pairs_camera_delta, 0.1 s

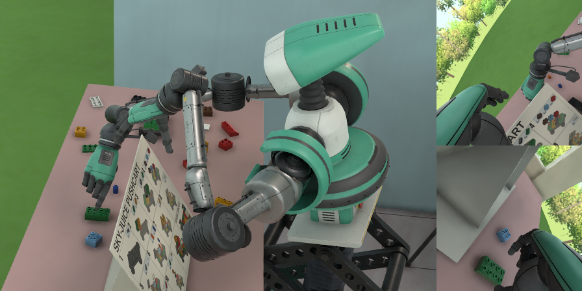R -310 135 1849, -31 77 56, -5 57 -82, 36, tips 15 12 124, 15 82 126, 6 44 74, -10 40 66, -21 39 60. L -168 -9 1632, -8 82 57, 92 28 -27, 96, tips 15 12 123, 21 -106 124, 4 -106 125, -12 -107 122, -28 -104 102. Base. Camera 1251, 8 -82 -57

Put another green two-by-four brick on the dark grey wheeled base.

R: position x=-4 y=+11 z=+0 rotation rx=+0.0 ry=-1.6 rz=-0.1 grip=+1 thumb thumb_x=+0 thumb_y=+0 thumb_z=+0 index index_x=+0 index_y=+0 index_z=+0 middle middle_x=+0 middle_y=+0 middle_z=-1 ring ring_x=+0 ring_y=+0 ring_z=+0 little little_x=-1 little_y=+0 little_z=+0 | L: position x=+0 y=-1 z=+1
